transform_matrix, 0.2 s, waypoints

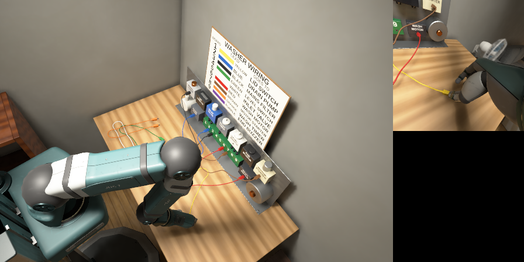R 374 -190 73, 34 18 -93, 46 -89 0, 15, tips 15 26 124, 16 67 125, 6 43 74. Base. Camera 110 -425 1134, 44 40 -80, 73 -68 7
matrix: 0.824 0.455 0.336 0.374 0.420 -0.890 0.175 -0.190 0.379 -0.003 -0.925 0.073; gripper: 0.015; thumb: 0.015 0.026 0.124; index: 0.016 0.067 0.125; middle: 0.006 0.043 0.074
base: 0.000 0.000 0.000

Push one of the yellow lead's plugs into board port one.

matrix: 0.796 0.530 0.293 0.392 0.498 -0.848 0.182 -0.185 0.345 0.002 -0.939 0.021; index: 0.015 0.067 0.125
base: 0.000 0.000 -0.001
